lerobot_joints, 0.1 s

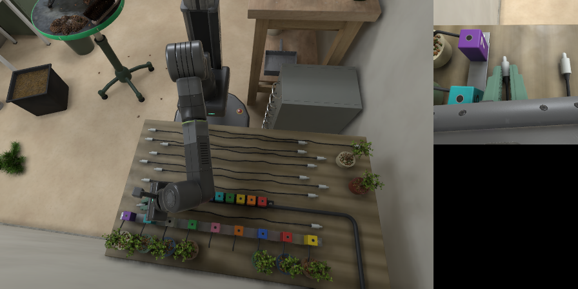R joints -11 49 60 -45 81 -72, 705 -77 16, 7 -70 -71, -100 -9 0, 10. Torso joints 254. Base. Camera 785 221 740, -40 -11 -91, -11 99 -7
{"j1.pos": -11.3, "j2.pos": 49.1, "j3.pos": 59.7, "j4.pos": -45.3, "j5.pos": 80.8, "j6.pos": -72.5, "grip.pos": 10, "t1.pos": 254.2, "forward.pos": 0.0, "left.pos": 0.0, "turn_left.pos": 0.0}

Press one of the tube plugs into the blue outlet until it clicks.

{"j1.pos": -11.3, "j2.pos": 49.2, "j3.pos": 59.7, "j4.pos": -45.2, "j5.pos": 80.7, "j6.pos": -72.5, "grip.pos": 0, "t1.pos": 254.0, "forward.pos": 0.0, "left.pos": -0.2, "turn_left.pos": 0.0}
